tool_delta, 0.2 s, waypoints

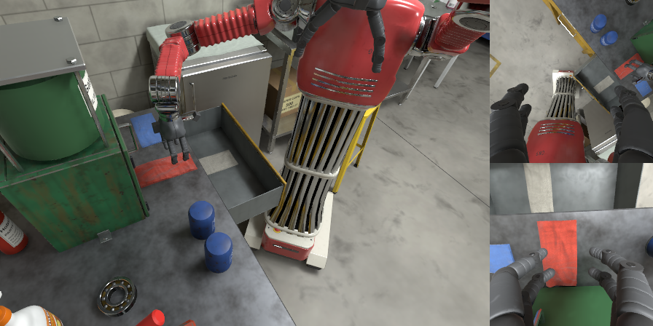R -178 689 646, 0 100 0, 47 0 -88, 63, tips 18 -44 147, 18 36 147, -18 36 147, -18 -36 147. L 199 264 527, 0 100 0, -96 0 27, 126, tips 18 74 147, 18 -74 147, -18 -74 147, -18 74 147. Camera 1654, 5 75 66, 100 -7 0

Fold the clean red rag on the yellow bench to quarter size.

R493501506501500500482t500509500i500488500m500488500r500512500 L500500500500500500500
